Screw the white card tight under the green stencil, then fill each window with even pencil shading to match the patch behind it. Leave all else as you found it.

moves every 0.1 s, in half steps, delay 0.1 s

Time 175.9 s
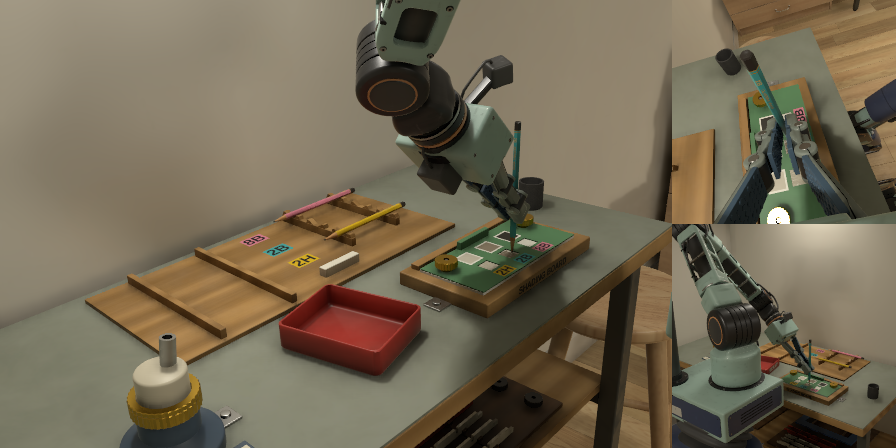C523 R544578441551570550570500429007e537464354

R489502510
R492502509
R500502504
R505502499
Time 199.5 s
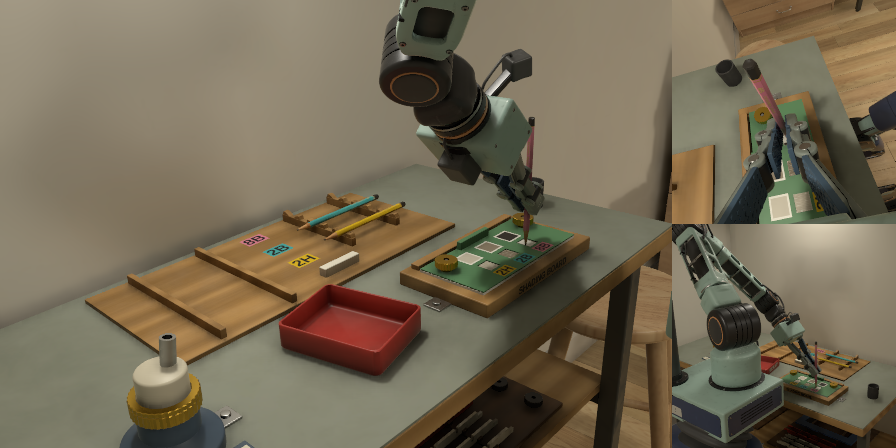C523 R550577446550571550571500429007e536465352

R510502492
R508502493
R503502499
R497502505
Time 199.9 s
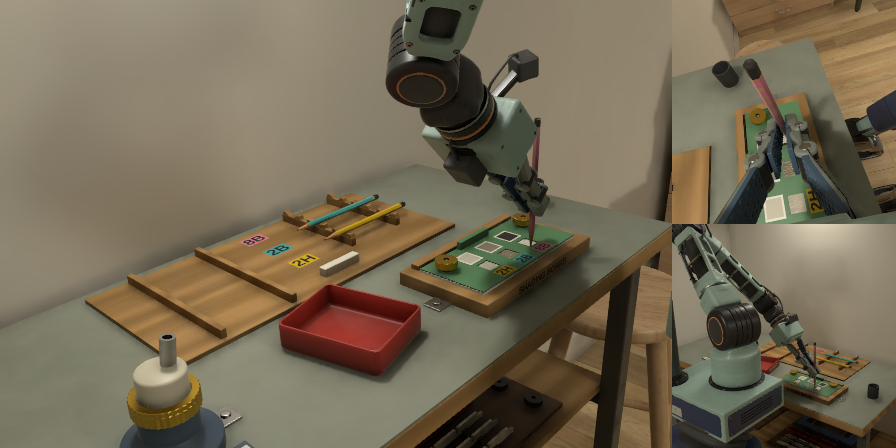C523 R551577444550571550571500429007e537465351

R493502508
R492502509
R492502509
R491502511
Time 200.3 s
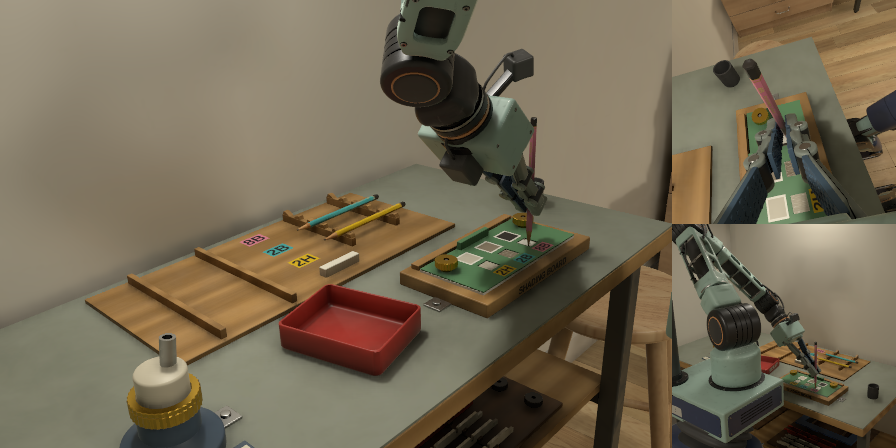C523 R551577445550571550570499429007e536465353

R489502510
R490502508
R492502509
R492502509
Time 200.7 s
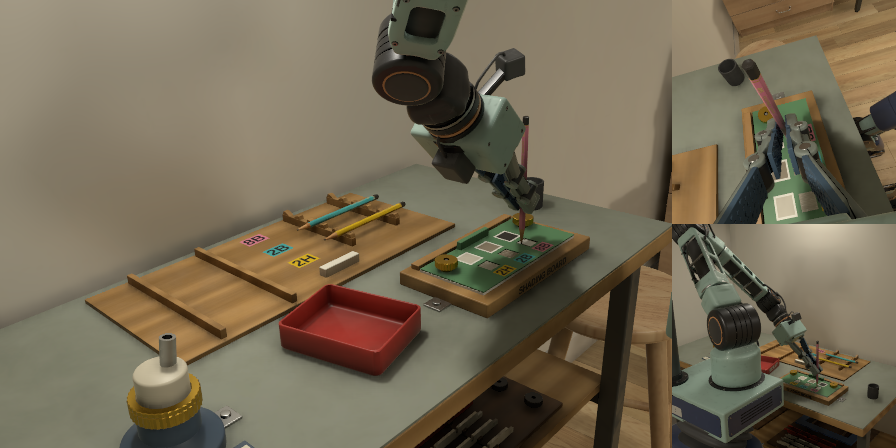C523 R549577447550571550570500429007e535466354

R498502503
R504502498
R508502493
R510502492
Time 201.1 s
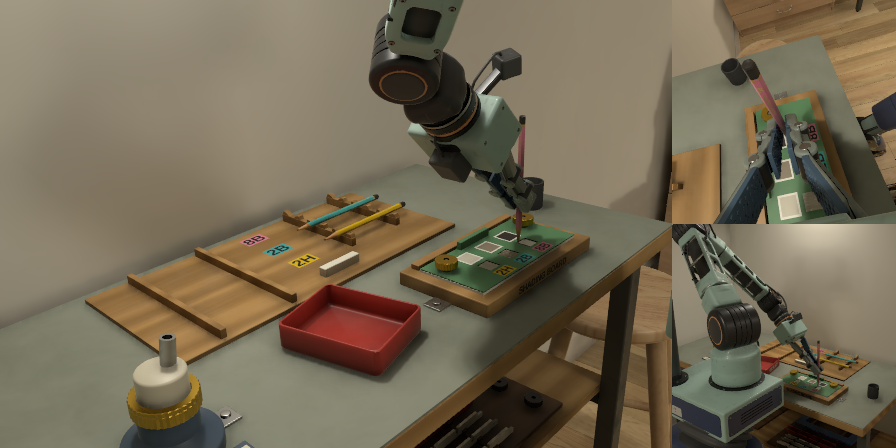C523 R548577448550571550571500429007e535466354

R510502492
R510502492
R510502492
R510502492
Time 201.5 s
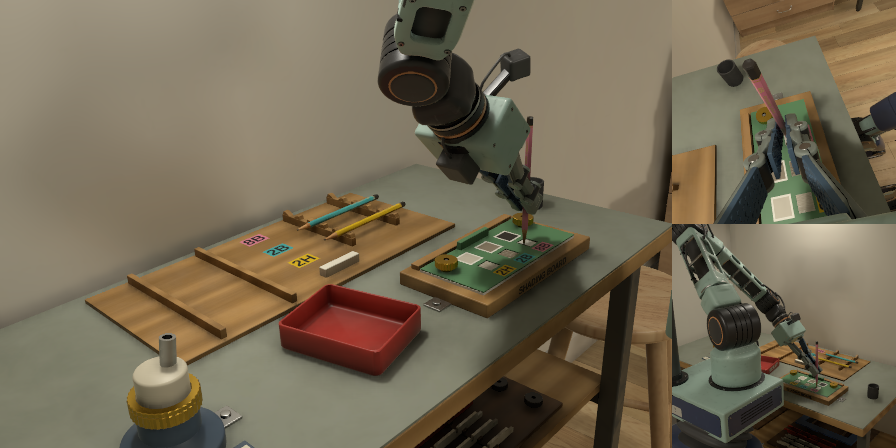C523 R550577446550571550571500429007e536466353

R510502492
R510502492
R504502498
R497502505
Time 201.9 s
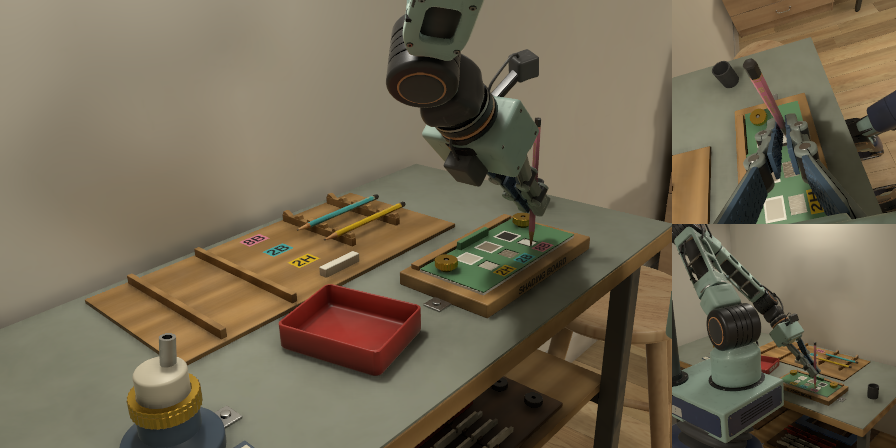C523 R552577444550571550571501429007e537465351

R495502509
R491502511
R492502509
R492502509
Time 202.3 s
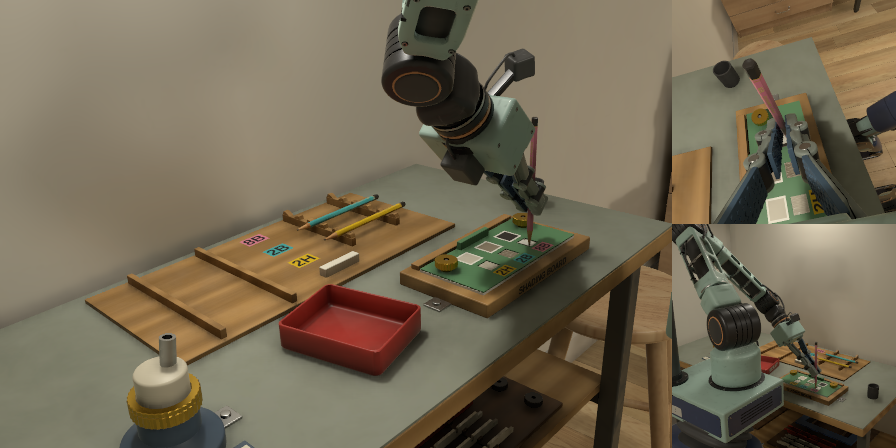C523 R551577446550571550570500429007e536465353

R489502510
R489502510
R491502511
R492502509
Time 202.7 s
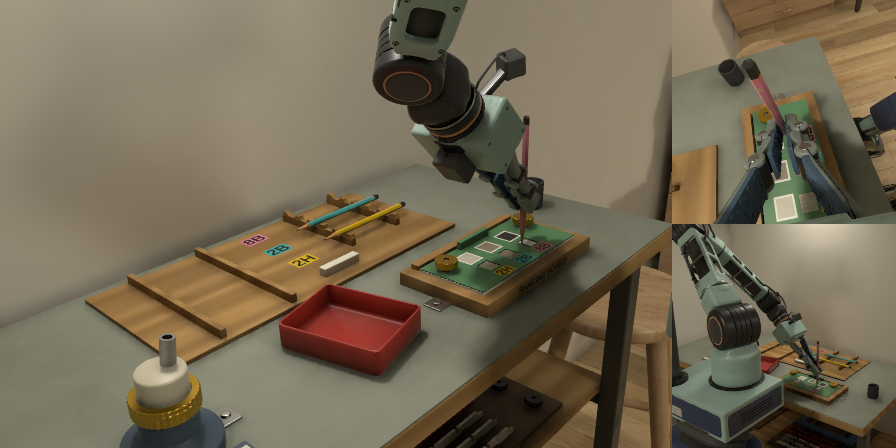C523 R549577447551571550570500429007e535466354

R498502503
R504502498
R508502493e505494499
R510502492
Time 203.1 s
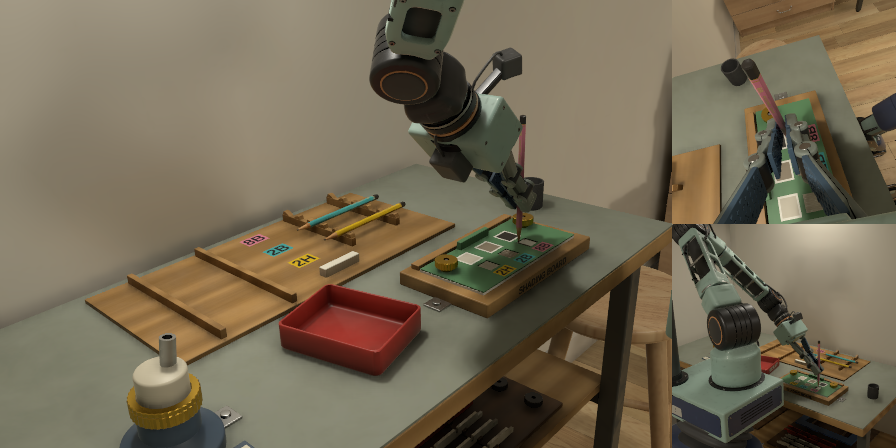C523 R548577448550571550571500429007e535466354

R510502492
R510502492
hold
hold
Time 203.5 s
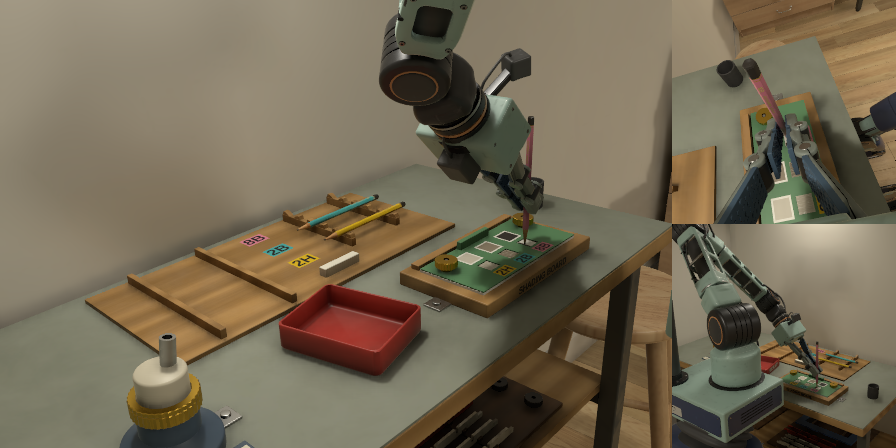C523 R550577446550571550571500429007e536465353

hold
R505502496
R507502492
R510502492
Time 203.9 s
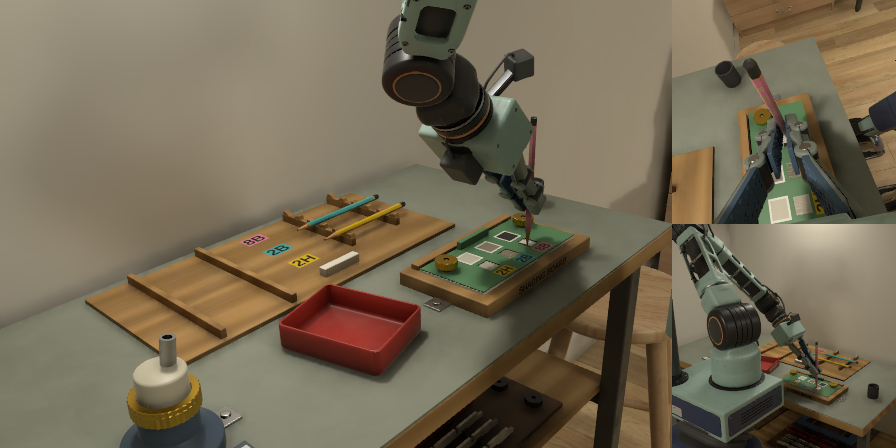C523 R551577446550571550571500429007e536465353

R508502493
R504502498
R497502505
R495502509
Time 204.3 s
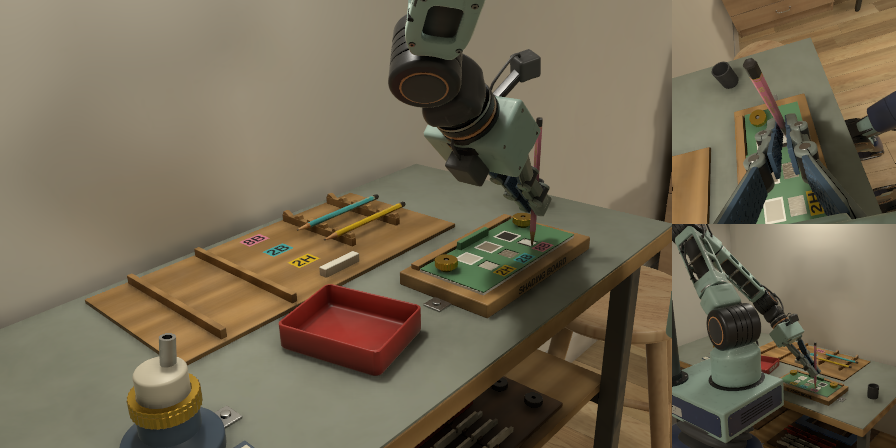C523 R552577445550571550571500429007e537465352

R492502509
R492502509
R489502510
R489502510
